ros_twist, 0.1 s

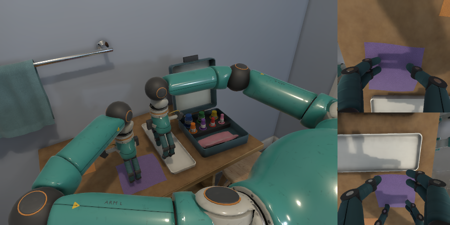R 473 137 69, -1 0 -100, -99 12 1, 53, tips 0 -36 145, 12 35 147, -12 35 147. L 482 265 35, 4 -1 -100, 99 -13 4, 55, tips 0 36 145, 12 -36 147, -12 -35 147. Camera -40 427 593, 71 -45 -54, -56 -83 -5

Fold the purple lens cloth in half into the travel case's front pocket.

right_twist: {linear: {x: 0.016, y: 0.079, z: -0.027}, angular: {x: 0.00, y: 0.00, z: 0.00}}
right_gripper: {position: 0.054}
right_thumb: {thumb_x: 0.000, thumb_y: 0.000, thumb_z: 0.000}
right_index: {index_x: 0.000, index_y: 0.000, index_z: 0.000}
right_middle: {middle_x: 0.000, middle_y: 0.000, middle_z: 0.000}
left_twist: {linear: {x: 0.017, y: 0.032, z: 0.001}, angular: {x: 0.08, y: 0.07, z: 0.04}}
left_gripper: {position: 0.054}
left_thumb: {thumb_x: 0.000, thumb_y: 0.000, thumb_z: 0.000}
left_index: {index_x: 0.000, index_y: 0.000, index_z: 0.000}
left_middle: {middle_x: 0.000, middle_y: 0.000, middle_z: 0.000}
